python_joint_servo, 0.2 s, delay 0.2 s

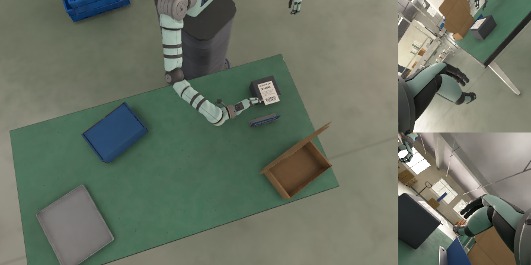R joints 31 38 -1 72 145 -70 -65, 586 -250 116, 42 70 -57, 30 49 82, 28, tips 13 19 105, 18 60 105, 3 60 105. L joints 53 105 -60 136 78 -33 35, 405 277 137, 6 -5 -100, -82 57 -8, 27, tips 13 -19 104, 17 -59 105, 4 -59 105. Torso joints 226. Base. Camera 672 -753 1259, -16 19 -97, 75 66 0
right.servo_j([0.537, 0.656, -0.024, 1.262, 2.528, -1.219, -1.132])
right.gripper.move(0.028)
right.move_thumb(0.013, 0.019, 0.105)
right.move_index(0.018, 0.060, 0.105)
right.move_middle(0.003, 0.060, 0.105)
left.servo_j([0.927, 1.826, -1.055, 2.368, 1.367, -0.569, 0.618])
left.gripper.move(0.027)
left.move_thumb(0.013, -0.019, 0.104)
left.move_index(0.017, -0.059, 0.105)
left.move_middle(0.004, -0.059, 0.105)
torso.move(0.226)
base.move(0.000, 0.000, 0.000)

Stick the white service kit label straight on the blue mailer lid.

right.servo_j([0.564, 0.614, -0.039, 1.210, 2.503, -1.217, -1.167])
right.move_thumb(0.013, 0.019, 0.104)
right.move_middle(0.004, 0.059, 0.105)
left.servo_j([0.927, 1.825, -1.056, 2.366, 1.368, -0.569, 0.616])
left.move_thumb(0.013, -0.019, 0.105)
